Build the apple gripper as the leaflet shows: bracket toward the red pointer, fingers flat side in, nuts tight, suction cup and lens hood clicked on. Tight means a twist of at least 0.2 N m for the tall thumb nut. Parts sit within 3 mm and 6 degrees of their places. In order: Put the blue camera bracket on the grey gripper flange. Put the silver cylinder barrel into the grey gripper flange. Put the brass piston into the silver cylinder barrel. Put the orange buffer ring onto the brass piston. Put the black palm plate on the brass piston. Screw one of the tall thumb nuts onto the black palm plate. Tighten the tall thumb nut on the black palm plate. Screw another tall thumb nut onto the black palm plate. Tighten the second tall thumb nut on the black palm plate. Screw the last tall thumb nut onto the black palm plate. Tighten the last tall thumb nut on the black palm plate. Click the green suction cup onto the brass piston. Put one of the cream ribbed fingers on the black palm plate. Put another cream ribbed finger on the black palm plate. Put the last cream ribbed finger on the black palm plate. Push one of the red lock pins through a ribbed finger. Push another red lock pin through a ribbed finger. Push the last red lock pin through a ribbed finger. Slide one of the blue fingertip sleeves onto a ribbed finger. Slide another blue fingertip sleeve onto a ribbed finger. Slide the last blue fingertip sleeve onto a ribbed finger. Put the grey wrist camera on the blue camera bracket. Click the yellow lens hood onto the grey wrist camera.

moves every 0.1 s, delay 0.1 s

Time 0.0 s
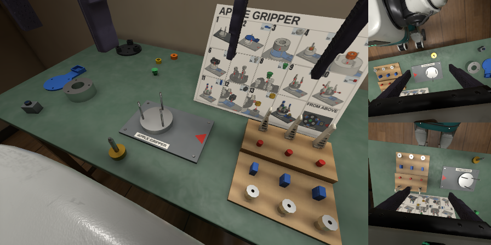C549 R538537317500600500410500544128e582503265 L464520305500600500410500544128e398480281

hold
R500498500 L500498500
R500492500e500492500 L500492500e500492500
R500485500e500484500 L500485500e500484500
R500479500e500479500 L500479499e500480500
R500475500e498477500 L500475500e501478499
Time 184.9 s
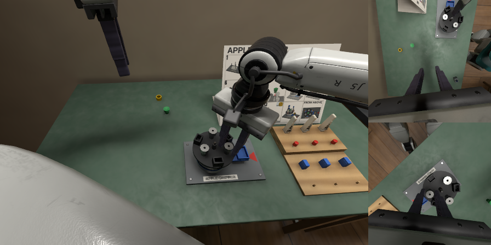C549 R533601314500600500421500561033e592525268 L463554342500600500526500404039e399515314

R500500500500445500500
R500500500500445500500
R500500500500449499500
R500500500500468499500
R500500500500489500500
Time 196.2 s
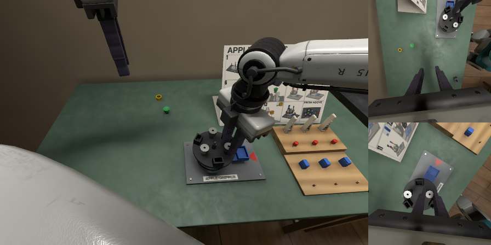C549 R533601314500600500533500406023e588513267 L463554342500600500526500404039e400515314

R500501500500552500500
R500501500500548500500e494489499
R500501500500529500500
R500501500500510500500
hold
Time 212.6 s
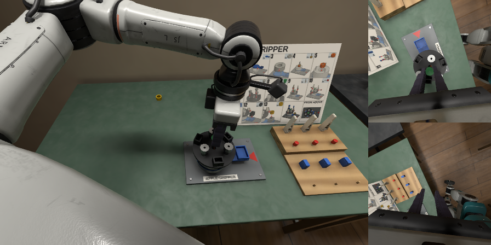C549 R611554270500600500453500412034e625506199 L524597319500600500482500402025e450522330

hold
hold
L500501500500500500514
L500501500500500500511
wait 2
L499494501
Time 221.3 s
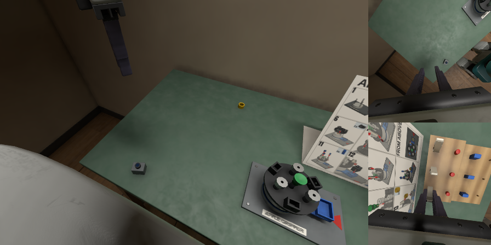C549 R648614277500600500456500410017e630527207 L463554342500600500545500411036e400515314

R500473500
R499467500500499500500e498486497
R496459501500496500500e497483497
R490453503499491500500e497485499
R478457506499482500500
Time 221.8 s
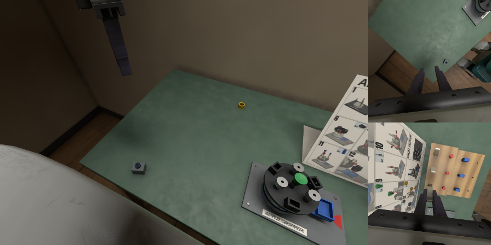C549 R647598277500600501458501409017e629521204 L463554342500600500545500411036e400515314

R468465509499472500500
R462477511500466500500
R459488512500464501500
R458495512499463501500
R458499512500462501500
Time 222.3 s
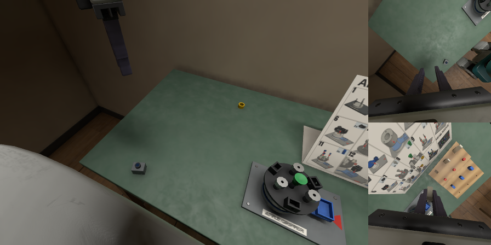C549 R628581282501600500518500402017e628516207 L463554342500600500545500411036e400515314

R457500512500462501500e496493515
R458499512500463501500e495491517
R458498512500463501500
R458499512500463501500
R458499512500463500500
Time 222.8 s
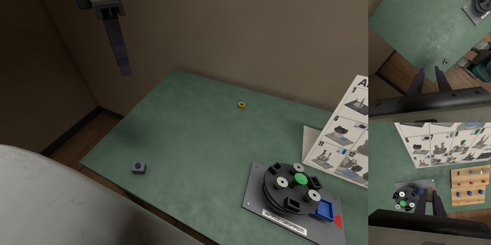C549 R604580289500600500579500438017e626512216 L463554342500600500545500411036e400515314

R458499512500463501500
R458499512500462501500
R458500512500462501500e488495527
R458500512501463501500e486495527
R458502512501463501500e486498527
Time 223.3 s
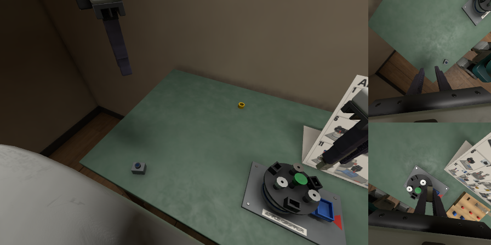C549 R581580295500600499600500507017e620510230 L463554342500600500545500411036e400515314

R460507511500465500500
R466513510500470500500
R479518507500481501500
R491520502500492501500
R498513500
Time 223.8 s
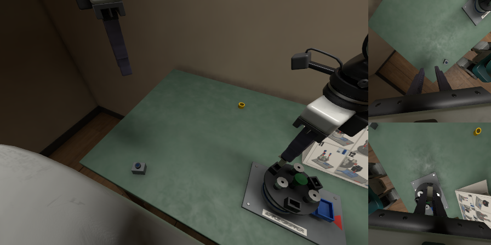C549 R564587300500600499583500555017e613511244 L463554342500600500545500411036e400515314

R500504500
hold
hold
R501503500
R501506500501500500500
R501506500
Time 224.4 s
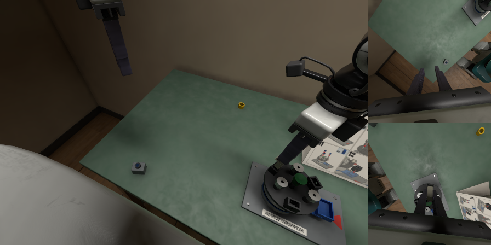C549 R563589300500600499583500556017e613513245 L463554342500600500545500411036e400515314

R501505501
hold
R500501500
hold
hold
R500506500
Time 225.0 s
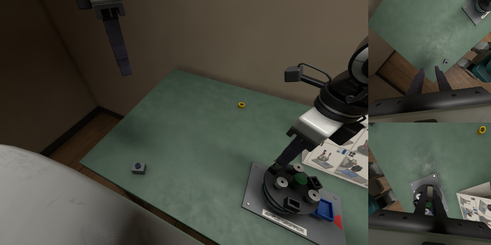C549 R564591300500600500583500556017e614514245 L463554342500600500545500411036e400515314

R500513500
R500512500
R500508500
hold
hold
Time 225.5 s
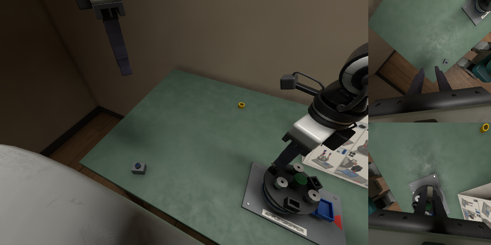C549 R564596300500600500583500556017e614516246 L463554342500600500545500411036e400515314

hold
R500502500500500500524
hold
hold
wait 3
R500492500
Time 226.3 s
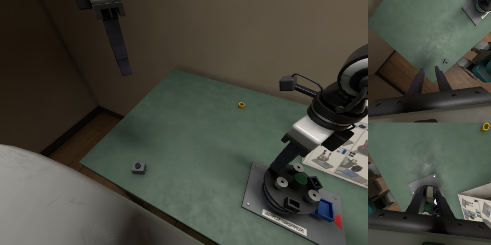C549 R564596300500600500583500556041e614517246 L463554342500600500545500411036e400515314

R500479500
R500469500
R500465500e497482495
R509468497499499500500
R524477492499496500500
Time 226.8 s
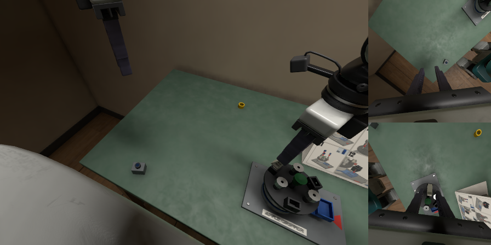C549 R564584300500600501583500556041e613511244 L463554342500600500545500411036e400515314

R538489488500494500500
R547498485500493500500
R551503483499493500500
R551505483499492500500
R552506484500492499500e513509467
